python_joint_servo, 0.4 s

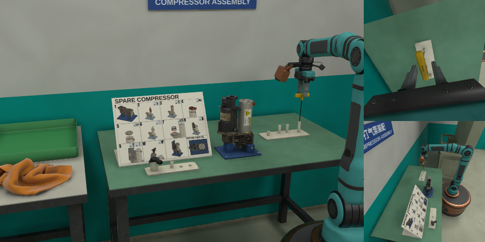R joints 21 -3 103 0 80 -101, 587 -203 960, 0 0 -100, -98 18 0, 36. Camera -814 1163 1444, 85 -42 -32, -44 -90 0
arm.servo_j([0.369, -0.053, 1.798, 0.001, 1.397, -1.758])
arm.gripper.move(0.036)

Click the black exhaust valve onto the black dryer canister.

arm.servo_j([0.290, -0.092, 1.750, 0.011, 1.485, -1.615])
